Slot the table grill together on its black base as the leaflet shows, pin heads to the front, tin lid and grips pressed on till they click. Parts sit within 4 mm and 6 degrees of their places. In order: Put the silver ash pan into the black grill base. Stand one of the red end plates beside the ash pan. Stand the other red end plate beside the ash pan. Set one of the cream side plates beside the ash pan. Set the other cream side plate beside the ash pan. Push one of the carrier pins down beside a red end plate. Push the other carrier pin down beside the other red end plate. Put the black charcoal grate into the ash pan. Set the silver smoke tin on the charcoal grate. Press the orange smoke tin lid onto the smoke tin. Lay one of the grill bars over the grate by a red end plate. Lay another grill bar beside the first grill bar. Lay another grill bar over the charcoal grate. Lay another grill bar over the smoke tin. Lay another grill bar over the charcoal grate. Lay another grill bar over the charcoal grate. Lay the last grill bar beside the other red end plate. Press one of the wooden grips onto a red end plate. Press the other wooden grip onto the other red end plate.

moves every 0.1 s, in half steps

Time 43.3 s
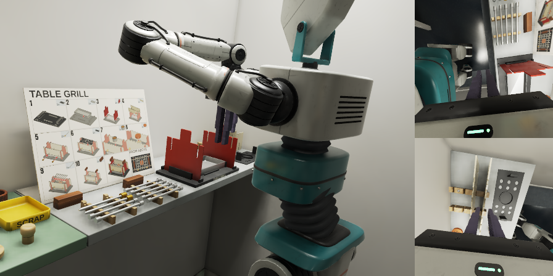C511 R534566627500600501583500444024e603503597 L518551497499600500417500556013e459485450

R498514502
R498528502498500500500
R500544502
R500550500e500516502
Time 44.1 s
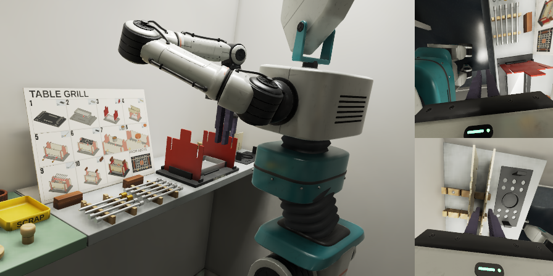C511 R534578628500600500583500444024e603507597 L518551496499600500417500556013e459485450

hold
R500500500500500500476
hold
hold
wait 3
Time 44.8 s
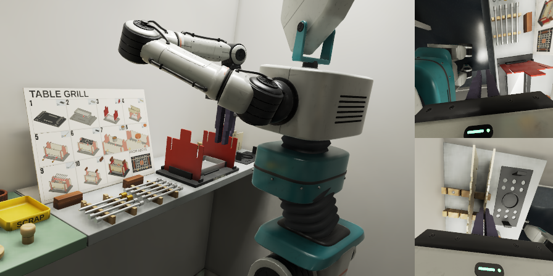C511 R534578628500600500583500444004e603507597 L518551497499600500417500556013e459485450

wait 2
R500484500
R500468500
R498450500
R493444495
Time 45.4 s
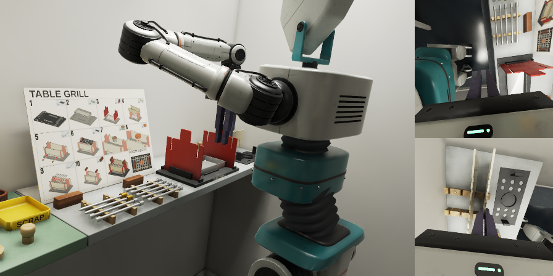C511 R534573628500600499583500444004e603506597 L518551497499600500417500556013e459485450

R482436482
R468434469
R455430455e464466488
R447428446e458462483
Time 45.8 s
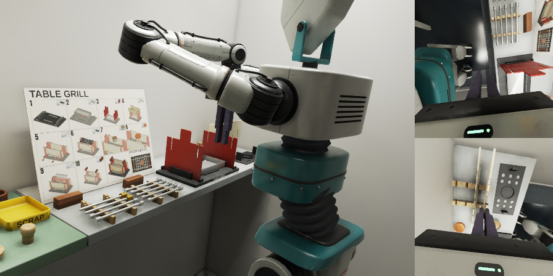C511 R528560622500600500583500444004e598500595 L518551497499600500417500556013e459485450

R444428438e456466481
R446436434e455466477
R445442426e455468475
R448450419e455476475
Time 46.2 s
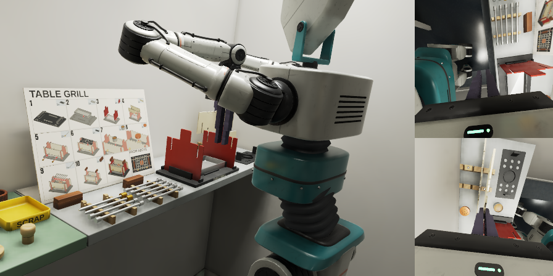C511 R516547607500600500583499444004e588493590 L518551497499600500417500556013e459485450

R448460413e459480475
R451470411e457482473
R453476409e458484471
R455480405498498500500e458486469
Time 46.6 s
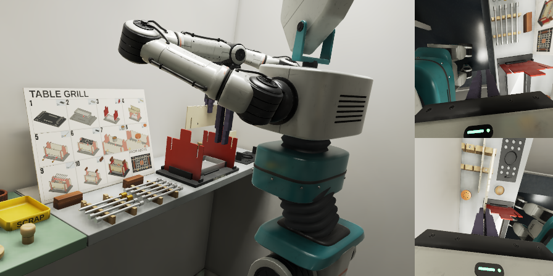C511 R505541588500600500583500444004e578489585 L518551497499600500417500556013e459485450

R458488402e456488467
R460492402e460492466
R465498403e462494466
R467500409e464496466
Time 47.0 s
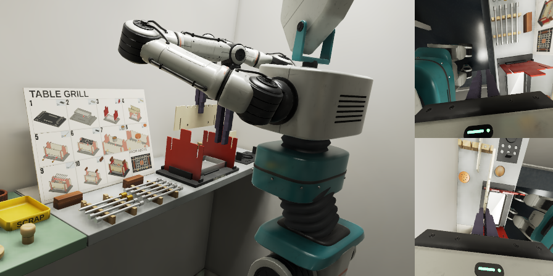C511 R496540567500600499583499444004e569487577 L518551497499600500417500556013e459485450

R478502434e473498473
R487500459e484500484
R494498483e493500493
R497496492e498498496
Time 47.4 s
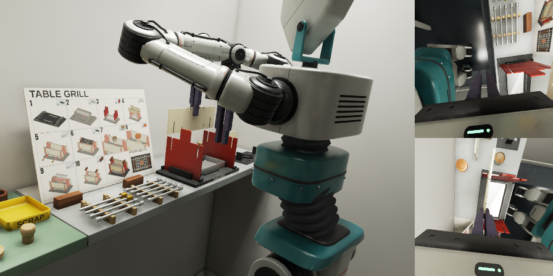C511 R493541556500600499583499444004e565487573 L518551497499600500417500556013e459485450

R500496498e500498498
Re502498500
hold
hold
hold
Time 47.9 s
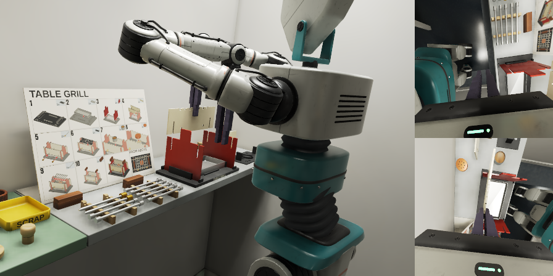C511 R493541556500600499583499444004e565487573 L518551497499600500417500556013e459485450

R502504500
R504514498502500500500
R502518498
R500516500
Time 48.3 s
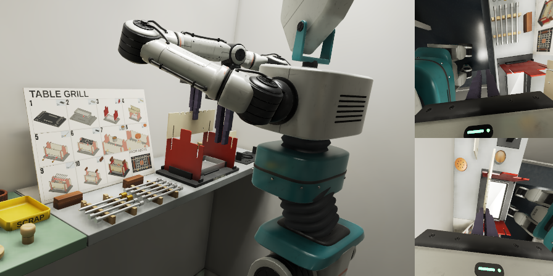C511 R493545556500600500583500444004e565489574 L518551497500600500417500556013e459485450

R500526500
R502536498
R502538498
R500534500e503514506
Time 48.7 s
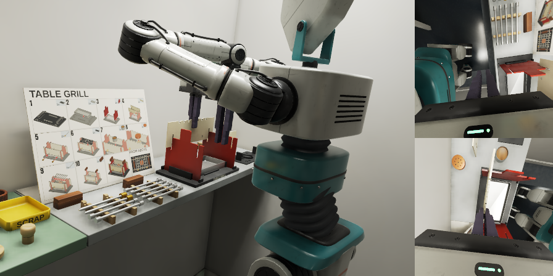C511 R493554556500600500583500444004e565493575 L518551497500600500417500556013e459485450

R500532500e505512505
R502530498e500514504
R500536498e500518504
R500542500e500518504
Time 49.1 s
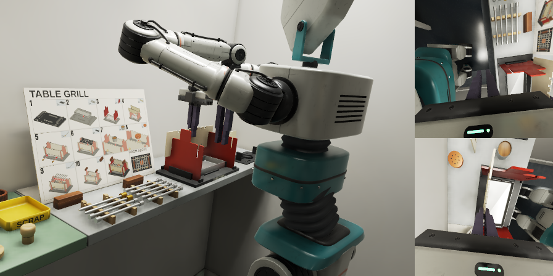C511 R493563556500600500583500444004e565497576 L518551497499600500417500556013e459485450

R500534500
R502520500
hold
hold
hold
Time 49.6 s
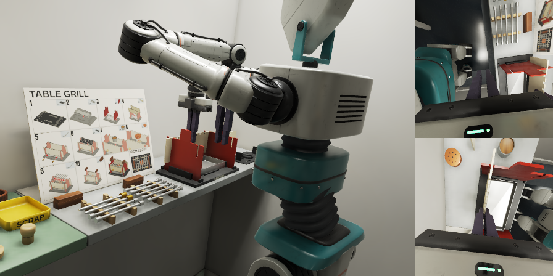C511 R493567556500600500583500444004e565499577 L518551497499600500417500556013e459485450

R500502500500500500515
hold
hold
hold
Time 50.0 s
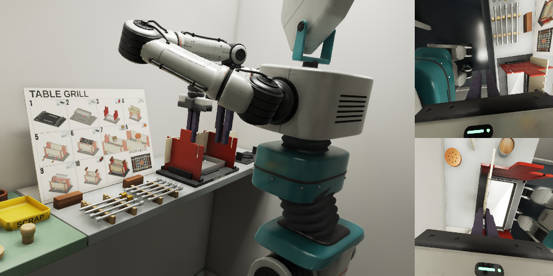C511 R493567556500600500583500444016e565499577 L518551497499600500417500556013e459485450

hold
hold
R502498500
R502482500
R500466500
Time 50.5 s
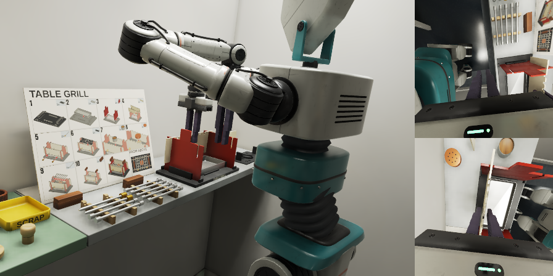C511 R493566556500600500583500444019e565499577 L518551497499600500417500556013e459485450

R500456500
R503454506
R512466531
R525478558
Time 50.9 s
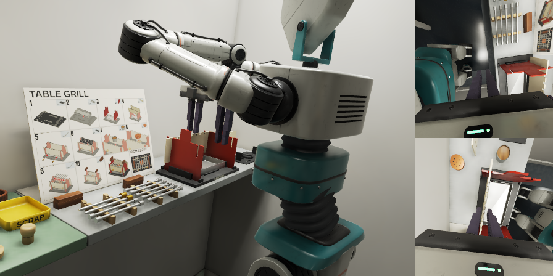C511 R494557559500600500583500444019e567495577 L518551496499600500417500556013e459485450

R536486582e546492535
R543490596e551490536
R546492601
R546496601500500500505
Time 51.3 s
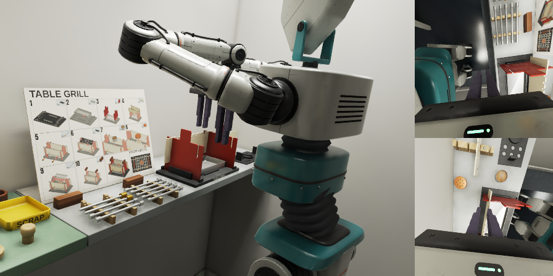C511 R503554578500600500583500444019e577494585 L518551497499600500417500556013e459485450

R546502601
R544506604
R540512604e530506517
R536520603e521508512
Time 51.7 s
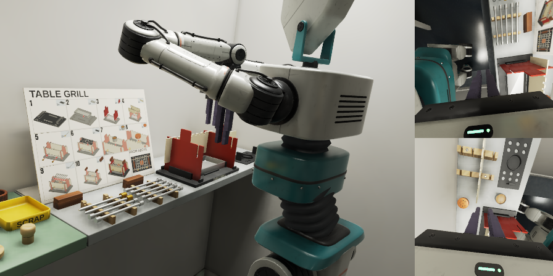C511 R512556601500600499583500444024e586496591 L518551497499600500417500556013e459485450

R536526603e515516510
R540530600e511516509
R543532596
R544532585
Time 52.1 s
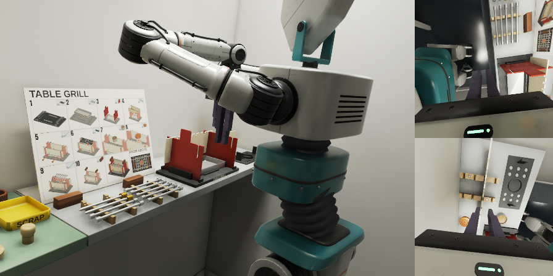C511 R521562623500600499583499444024e589500592 L518551497499600500417500556013e459485450

R532526565
R517516542
R506508519
R501502508
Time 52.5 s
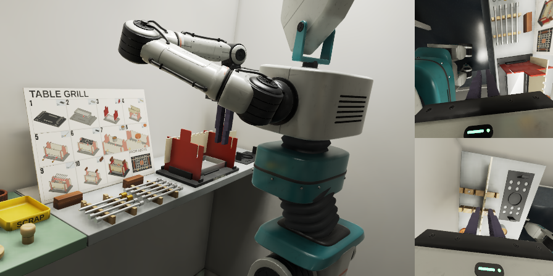C511 R526566633500600499583500444024e589503593 L518551497499600500417500556013e459485450

hold
hold
hold
hold
hold
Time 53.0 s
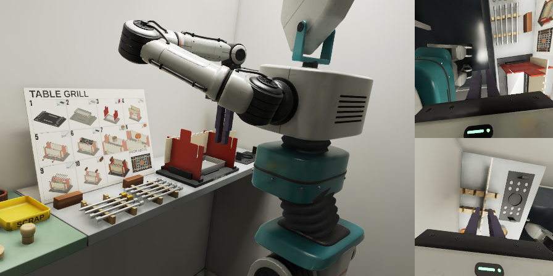C511 R526566633500600500583500444024e589503593 L518551497499600500417500556013e459485450

R502512500
R502528500502500500500
R500544500
R500550500
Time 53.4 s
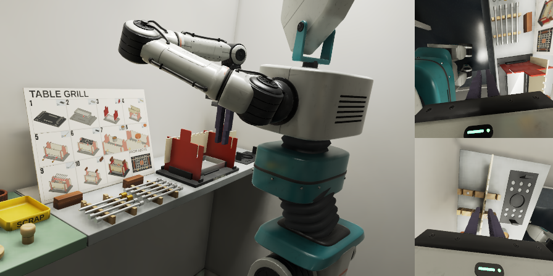C511 R526573633500600500583500444024e590505593 L518551497499600500417500556013e459485450

R500540500
R500526500
R500512500
hold
